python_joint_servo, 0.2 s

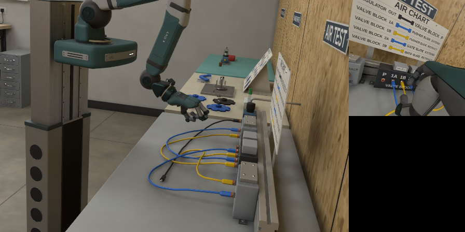R joints -7 60 139 -80 27, 472 82 142, 38 32 -86, 92 -25 31, 14, tips 17 26 107, 17 67 107, 6 44 74. Torso joints 857. Base. Camera 978 -1271 582, -39 88 -28, 90 43 9
arm.servo_j([-0.128, 1.051, 2.434, -1.390, 0.471])
arm.gripper.move(0.014)
arm.move_thumb(0.017, 0.026, 0.107)
arm.move_index(0.017, 0.067, 0.107)
arm.move_middle(0.006, 0.044, 0.074)
torso.move(0.857)
base.move(0.000, 0.000, 0.000)

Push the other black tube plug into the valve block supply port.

arm.servo_j([-0.057, 1.058, 2.444, -1.418, 0.291])
